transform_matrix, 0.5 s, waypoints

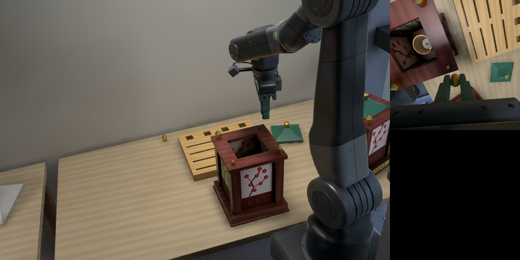R 437 6 254, 0 0 -100, 95 -31 0, 17. Camera -479 452 899, 80 -20 -56, -31 -95 -10
matrix: 0.307 0.952 0.002 0.437 0.952 -0.307 -0.004 0.006 -0.003 0.003 -1.000 0.254; gripper: 0.017

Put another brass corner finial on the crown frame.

matrix: 0.311 0.950 -0.003 0.428 0.950 -0.311 0.002 0.027 0.001 -0.004 -1.000 0.248; gripper: 0.001
